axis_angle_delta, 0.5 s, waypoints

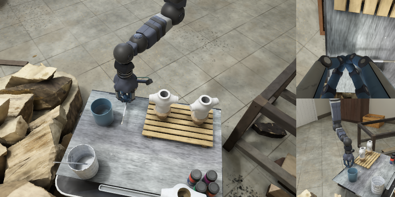R 159 -198 47, 2 -2 -100, 53 -85 3, 1, tips 0 -8 146, 9 -1 147, 0 9 147, -7 -1 147. Base. Camera 745 -207 815, -59 10 -80, 15 99 1

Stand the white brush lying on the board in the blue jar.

position: 3.6 -2.1 14.8; rotation: -0.33 -0.12 0.94 34.5; gripper: 0.1; thumb: 0.0 0.5 -0.3; index: -1.1 0.0 -0.6; middle: -0.1 -1.1 -0.6; ring: 0.9 0.1 -0.5
base: 0.0 0.0 0.0
